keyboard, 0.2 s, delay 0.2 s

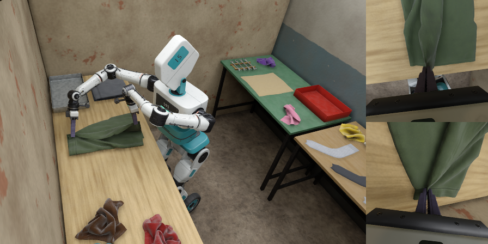R -573 1309 1284, -2 88 -47, 39 -42 -82, 5. L -176 1197 1334, 13 99 5, -39 0 92, 2. Base. Camera 2134, 7 66 75, 99 -11 0

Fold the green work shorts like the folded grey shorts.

R> a1 r4 w2 z44 L> x2
